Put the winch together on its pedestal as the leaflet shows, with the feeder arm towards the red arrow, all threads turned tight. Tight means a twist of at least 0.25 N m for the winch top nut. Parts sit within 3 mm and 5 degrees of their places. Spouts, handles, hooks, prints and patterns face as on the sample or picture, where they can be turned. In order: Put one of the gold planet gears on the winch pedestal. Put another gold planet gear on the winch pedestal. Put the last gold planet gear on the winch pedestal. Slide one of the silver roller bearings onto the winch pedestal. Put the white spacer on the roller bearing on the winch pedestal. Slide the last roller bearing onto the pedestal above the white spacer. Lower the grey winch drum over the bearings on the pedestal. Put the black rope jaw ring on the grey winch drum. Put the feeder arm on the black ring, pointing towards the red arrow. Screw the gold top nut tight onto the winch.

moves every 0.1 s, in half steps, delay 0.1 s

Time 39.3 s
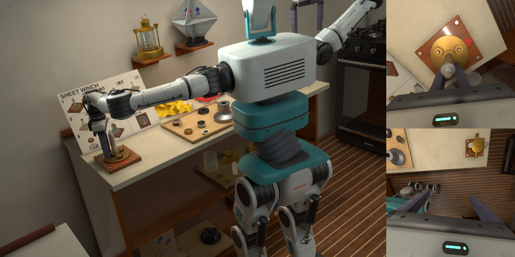C526 R624609695500600500591500541128e674568646 L388690606500600500513500401028e430611544

L500500500500500500500
hold
hold
hold
L500486500
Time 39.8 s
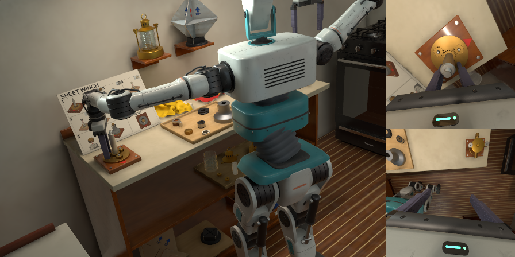C526 R624609695500600500591500541128e674568646 L388690606500600500513500401041e430611544

L500462500
L500436500
L500412500
L504400501
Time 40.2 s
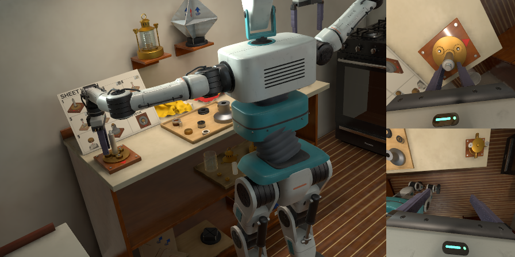C526 R624609695500600500591500541128e674568646 L388682606500600501513501401041e431610544

L510398507
L525408520
L547426537
L566452552499498499513e494492527
